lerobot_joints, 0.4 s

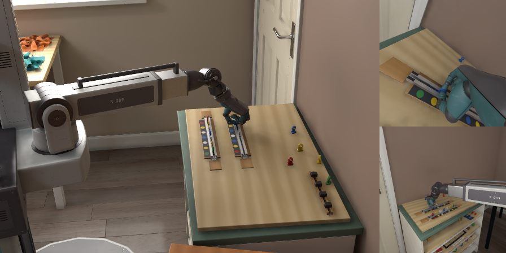R joints -9 87 80 -18 -58 34, 700 69 807, -6 3 -100, 94 -34 -7, 0, tips 18 40 104, 20 53 103, 7 32 70, -8 29 63, -17 31 56. Torso joints 543. Base. Camera 72 -1527 1793, 23 84 -50, 96 -29 -3
{"j1.pos": -8.9, "j2.pos": 87.1, "j3.pos": 80.5, "j4.pos": -17.7, "j5.pos": -58.4, "j6.pos": 34.3, "grip.pos": 0, "thumb_x.pos": 17.7, "thumb_y.pos": 39.9, "thumb_z.pos": 103.7, "index_x.pos": 20.0, "index_y.pos": 53.1, "index_z.pos": 103.0, "middle_x.pos": 6.9, "middle_y.pos": 32.2, "middle_z.pos": 69.9, "ring_x.pos": -7.8, "ring_y.pos": 28.9, "ring_z.pos": 63.4, "little_x.pos": -17.2, "little_y.pos": 31.1, "little_z.pos": 56.1, "t1.pos": 542.9, "forward.pos": 0.0, "left.pos": 0.0, "turn_left.pos": 0.0}

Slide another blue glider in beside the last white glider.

{"j1.pos": -6.1, "j2.pos": 86.9, "j3.pos": 70.2, "j4.pos": -16.6, "j5.pos": -57.6, "j6.pos": 31.8, "grip.pos": 0, "thumb_x.pos": 22.5, "thumb_y.pos": 68.9, "thumb_z.pos": 76.7, "index_x.pos": 26.8, "index_y.pos": 28.1, "index_z.pos": 73.0, "middle_x.pos": 6.8, "middle_y.pos": 32.2, "middle_z.pos": 70.1, "ring_x.pos": -8.5, "ring_y.pos": 28.3, "ring_z.pos": 61.5, "little_x.pos": -16.9, "little_y.pos": 31.1, "little_z.pos": 57.0, "t1.pos": 542.8, "forward.pos": 0.1, "left.pos": 0.0, "turn_left.pos": 0.0}
